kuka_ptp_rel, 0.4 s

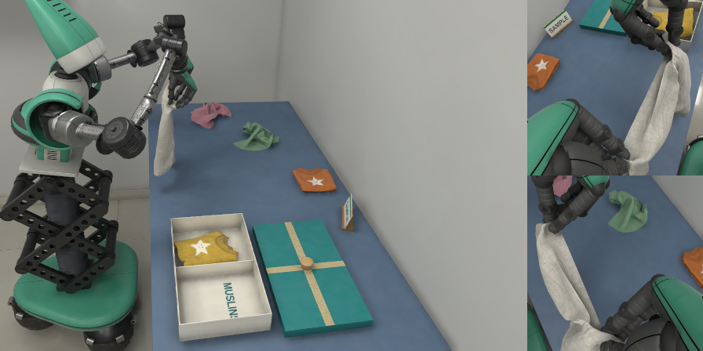R joints 106 47 -56 101 107 -106 33, 419 -138 354, -41 0 -91, 77 55 -34, 0, tips 15 36 124, 22 50 126, 4 50 127, -12 47 122, -28 49 110. L joints 107 31 -58 96 104 -101 36, 420 30 353, -42 0 -91, -70 64 32, 0, tips 14 -44 123, 22 -54 127, 4 -43 123, -13 -47 122, -28 -49 110. Torso joints 207. Base. Camera 384 -1653 990, 20 83 -52, 98 -20 7

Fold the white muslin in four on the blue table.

R: PTP_REL {A1 -2.23, A2 0.59, A3 -0.62, A4 -0.08, A5 -2.43, A6 2.23, A7 -2.28}
L: PTP_REL {A1 -1.84, A2 0.09, A3 -1.05, A4 -0.06, A5 -2.48, A6 1.88, A7 -1.79}
